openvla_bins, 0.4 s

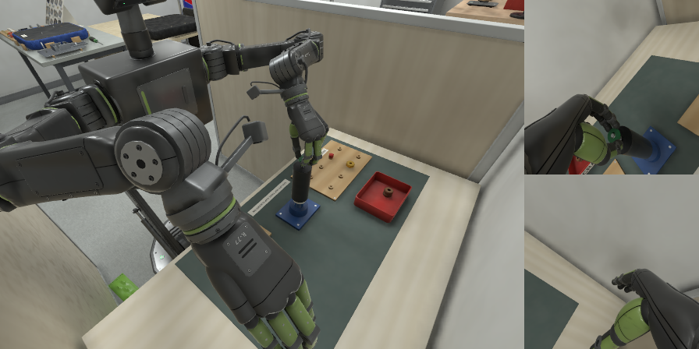R 8 156 324, 3 73 68, 77 42 -48, 96, tips 15 -12 123, 21 106 124, 4 106 125, -13 107 122, -28 104 102. L 105 -43 663, 4 75 67, -51 -56 66, 18, tips 15 -30 124, 23 -61 125, 6 -64 126, -10 -42 57, -22 -42 52. Base. Camera 645, -3 -73 -68

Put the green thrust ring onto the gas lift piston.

128 128 128 128 128 128 255 128 128 128 128 128 128 128 128 128 128 128 128 128 128 128 128 136 135 128 128 128 6 128 128 128 128 128 128 128 128 128 128 128 128 128 128 128 128 128 128
